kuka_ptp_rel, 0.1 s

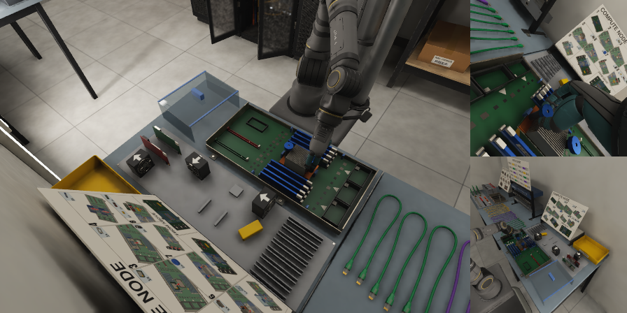R joints -19 -12 17 124 -24 38 46, 387 195 72, -1 -1 -100, 100 9 -1, 17, tips 9 24 104, 17 53 106, 4 54 106. Torso joints 367. Base. Camera 822 309 684, -42 -40 -81, -63 77 -5

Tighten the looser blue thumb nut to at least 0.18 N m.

PTP_REL {A1 0.92, A2 2.42, A3 3.28, A4 -2.38, A5 -3.65, A6 6.52, A7 11.48}
GRIP(0.9)
